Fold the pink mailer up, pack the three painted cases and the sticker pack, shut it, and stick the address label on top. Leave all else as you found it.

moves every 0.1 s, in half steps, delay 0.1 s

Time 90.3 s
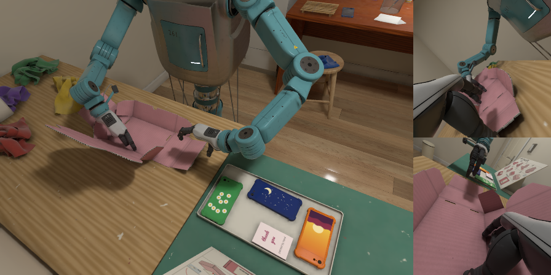C548 R421666394512599510559501420049t514503624i515591624m506543574e389625476 L484655377456587523577550459096t516510624i520397625m504402626e567610403

Ri500493500
hold
L496500498500500498500t500492501i500504501m500504499
Rt501514499i500493500 L484490502497498492500t500486501i500510501m500510499
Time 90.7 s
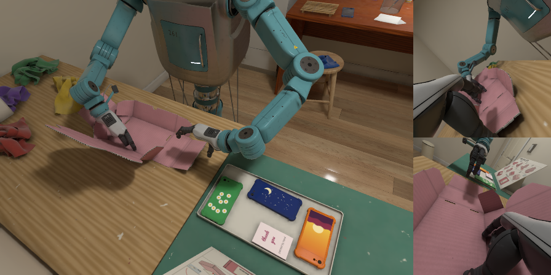C548 R421666393512599510559501420049t514503624i515590624m506543574e389625476 L484655377456587523577550460096t515512623i521394624m504394626e567610403

L476482505494498487500t500485501i500512501m500512500
L473478507492500485500t500488500i500512500m500513500
Ri500492500 L473478507492500485500t500488500i500511500m500513501
Ri500492501 L473480507492498485500t500487500i500511500m500512500
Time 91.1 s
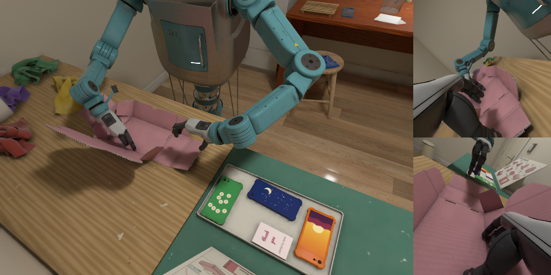C548 R420666394512599510559501420048t514504624i515590624m506543574e389625476 L479651379464592518581540458071t515495624i521409626m504408625e567608402

L472480505492498485500t500486500i500511500m500512500
L472478505494500485500t500489500i500512500m500512500
L470480503494500485500t500501500i500508500m500508500
L464484500492500485500t500497500i500503500m500502500
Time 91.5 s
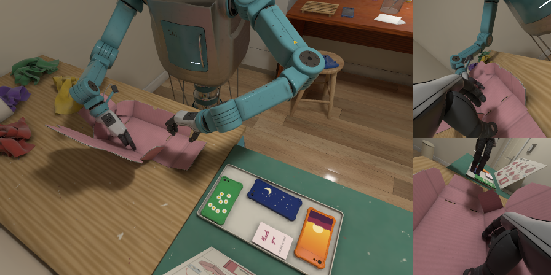C548 R420666394513599510559501420047t514504623i515589624m506543574e389625476 L474646380475596513586528456042t515480624i521423626m504423625e565604399

L457488497492500487500t500502500i500502500m500501500e463484478
L451492493494500487500t500496500i500504500m500504500
L449494492494500487500m500502500
L449494492492500487500t501489498i500508499m500504499
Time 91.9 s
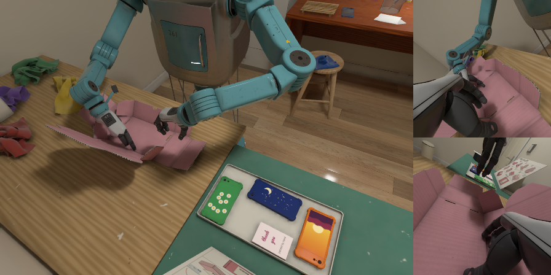C548 R420666394513599510559501420046t514505623i515589624m506543574e389625476 L465643380485599507588516455038t515480625i521427626m504427625e557601394

L449494490492500487500t500499500i500501500m500501500
L449492490494500487500t500501500i500499500
L453498489494500487500
Ri501494500 L462508488495500489500t500501500
